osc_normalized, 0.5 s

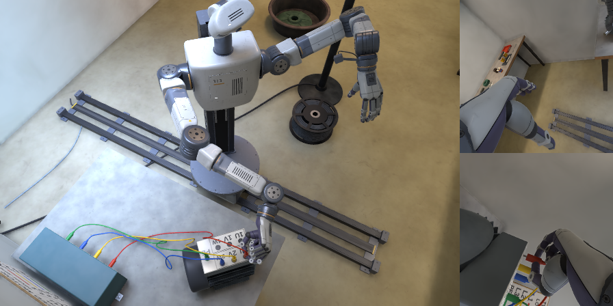R 797 -122 228, 28 -90 -33, 96 29 2, 1, tips 18 35 106, 19 58 108, 6 45 62, -10 43 56, -22 42 50. L 429 401 388, 0 0 -100, -100 0 0, 96, tips 15 12 123, 21 -106 124, 4 -106 125, -13 -107 122, -28 -104 102. Base. Camera 1047 -225 1289, -51 13 -85, 25 97 -1

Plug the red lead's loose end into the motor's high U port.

[-0.001, 0.002, -0.003, 0.000, 0.000, 0.000, 1.00, 0.004, 0.021, -0.014, 0.006, -0.019, -0.016, 0.000, 0.000, 0.000, 0.000, 0.000, 0.000, 0.000, 0.000, 0.000, 0.000, 0.000, 0.000, 0.000, 0.000, 0.000, -1.00, 0.000, 0.000, 0.000, 0.000, 0.000, 0.000, 0.000, 0.000, 0.000, 0.000, 0.000, 0.000, 0.000, 0.000, 0.000, 0.000, 0.000, 0.000]
